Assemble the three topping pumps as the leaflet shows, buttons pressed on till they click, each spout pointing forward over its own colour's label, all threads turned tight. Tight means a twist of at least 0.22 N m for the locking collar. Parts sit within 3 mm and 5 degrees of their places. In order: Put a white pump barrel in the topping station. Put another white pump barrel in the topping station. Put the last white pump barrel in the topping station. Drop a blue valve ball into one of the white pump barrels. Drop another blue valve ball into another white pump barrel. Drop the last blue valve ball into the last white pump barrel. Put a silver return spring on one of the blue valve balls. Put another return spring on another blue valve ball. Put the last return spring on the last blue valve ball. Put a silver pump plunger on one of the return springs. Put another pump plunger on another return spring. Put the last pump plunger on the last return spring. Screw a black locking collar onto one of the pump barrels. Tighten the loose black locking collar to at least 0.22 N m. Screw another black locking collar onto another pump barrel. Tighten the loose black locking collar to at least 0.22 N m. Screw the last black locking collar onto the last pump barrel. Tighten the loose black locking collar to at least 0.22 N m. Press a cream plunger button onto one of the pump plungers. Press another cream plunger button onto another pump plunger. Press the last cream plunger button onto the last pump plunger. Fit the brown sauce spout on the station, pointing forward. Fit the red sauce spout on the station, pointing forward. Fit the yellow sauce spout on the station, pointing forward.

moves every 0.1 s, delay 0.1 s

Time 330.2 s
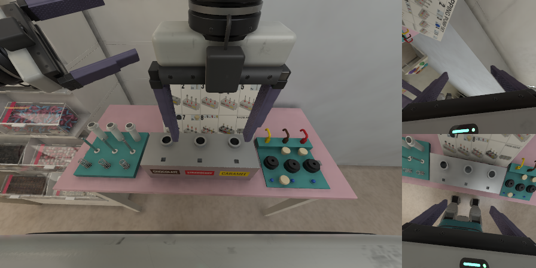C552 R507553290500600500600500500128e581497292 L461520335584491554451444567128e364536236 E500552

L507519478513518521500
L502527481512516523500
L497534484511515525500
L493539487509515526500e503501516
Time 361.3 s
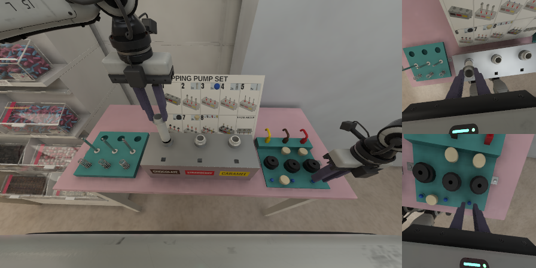C552 R611624294500600500600500497023e639535228 L469573322500600500600500496029e402513291 E500552

L500510500
L500518500
L501525500
L501529500
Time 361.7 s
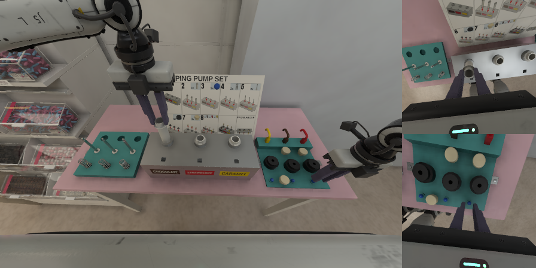C552 R611624294500600500600500497023e639535228 L469579322500600500600500497029e401516291 E500552

L500530500
L500530500
L500528500e499509501
L500521500
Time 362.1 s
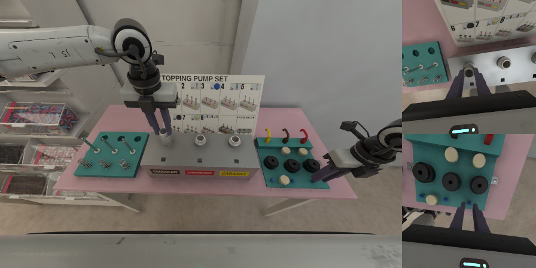C552 R611624294500600500600500497023e639535228 L470592322500600500600500496029e401522292 E500552

L500513500
L500507499
hold
hold
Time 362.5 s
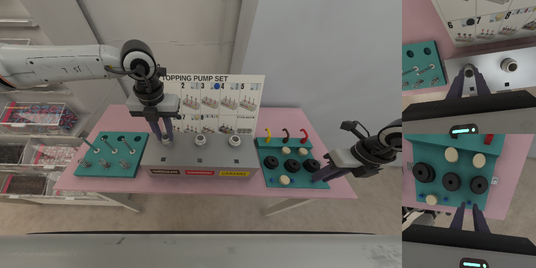C552 R611623294500600500600500497023e639535228 L470598322500600500600500496029e401524293 E500552

L500500500500500500511
hold
hold
hold
hold
